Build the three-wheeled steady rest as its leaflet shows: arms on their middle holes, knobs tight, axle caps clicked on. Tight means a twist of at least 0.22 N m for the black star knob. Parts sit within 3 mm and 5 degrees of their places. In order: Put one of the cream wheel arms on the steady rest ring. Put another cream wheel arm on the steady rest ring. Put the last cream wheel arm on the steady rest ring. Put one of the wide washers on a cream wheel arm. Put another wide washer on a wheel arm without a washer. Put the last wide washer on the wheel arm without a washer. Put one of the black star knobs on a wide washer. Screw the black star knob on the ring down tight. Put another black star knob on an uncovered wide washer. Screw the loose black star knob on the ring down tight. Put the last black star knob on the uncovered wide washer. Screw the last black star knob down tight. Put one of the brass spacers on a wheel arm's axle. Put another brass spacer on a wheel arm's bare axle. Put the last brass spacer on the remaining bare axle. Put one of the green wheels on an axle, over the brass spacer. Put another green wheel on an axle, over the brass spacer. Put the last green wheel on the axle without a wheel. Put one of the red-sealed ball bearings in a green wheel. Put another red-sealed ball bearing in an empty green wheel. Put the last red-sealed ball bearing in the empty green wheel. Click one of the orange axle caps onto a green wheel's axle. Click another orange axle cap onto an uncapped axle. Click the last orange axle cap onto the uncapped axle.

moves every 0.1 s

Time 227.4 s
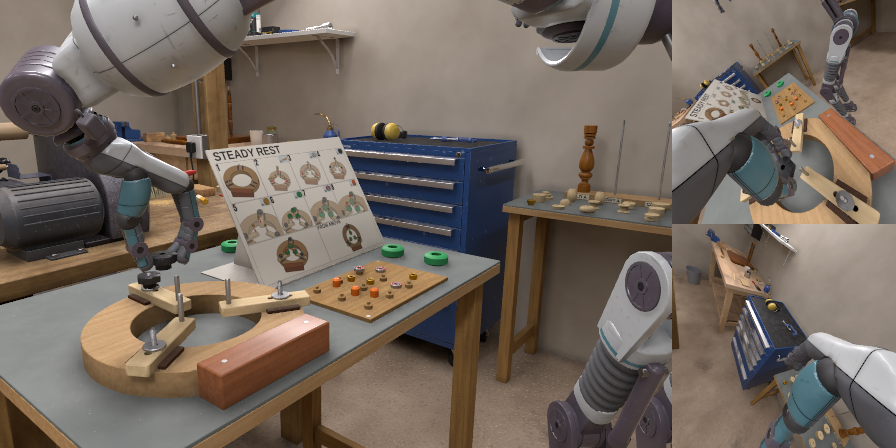C514 R633452628500600500496500600119t521486652i530630654m506630655e736448606 L437556425500600500437500422030t522469653i534418654m509418654e513453403

L505502465500481500500e521506480
L504505466500481501500
L503509470501482500500
L501512474500484500500
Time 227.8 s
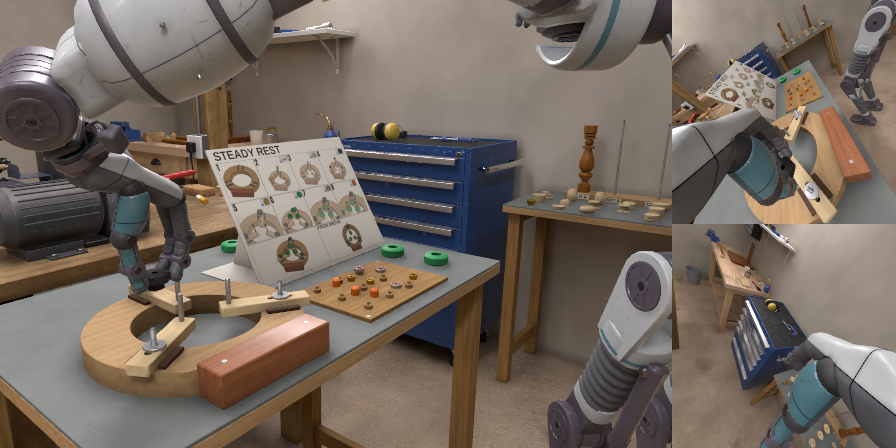C514 R633452628500600500496500600119t521486652i530630654m506630655e736448606 L438558413500600500458500409030t522469653i534418654m509418654e521456395

L500516482500488500500
L500518487500491501500
L500516494
L500512497
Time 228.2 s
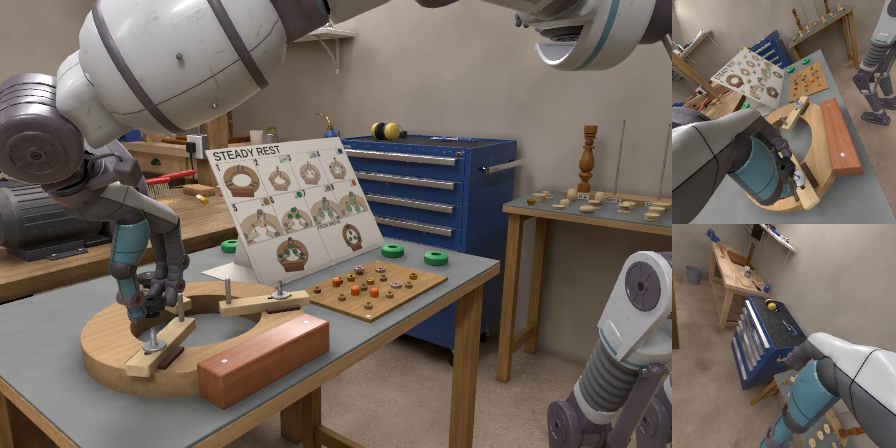C514 R633452628500600500496500600119t521486652i530630654m506630655e736448606 L438565407500600501470501405030t522469653i534418654m509418654e523461393

L500508499499500500500
L500504500
hold
L500500500
hold
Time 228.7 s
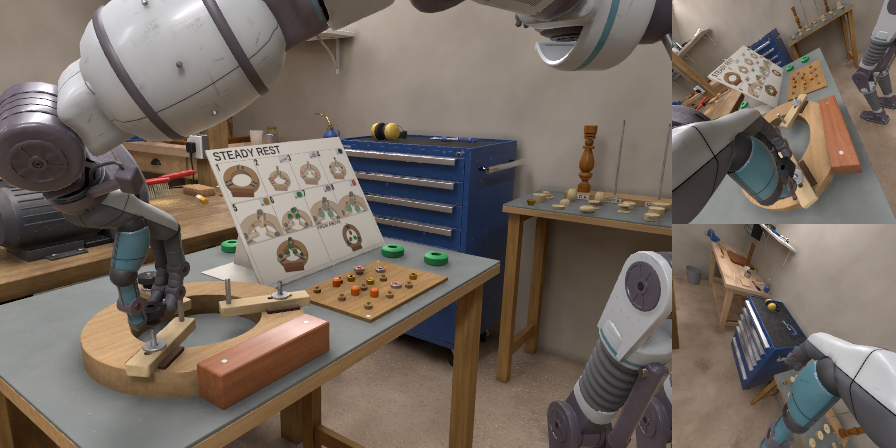C514 R633452628500600500496500600119t521486652i530630654m506630655e736448606 L438567407500600500470500404030t522469653i534418654m509418654e523462394

L500501500
hold
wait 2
L500501501
L500503501
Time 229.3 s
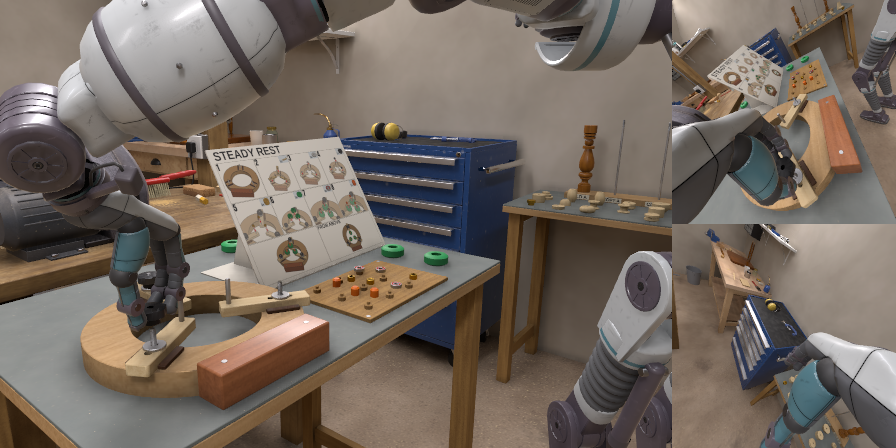C514 R633452628500600500496500600119t521486652i530630654m506630655e736448606 L438567407500600500470500404030t522469653i534418654m509418654e523463394

L500504501
L499504500
L499503500
L500503500
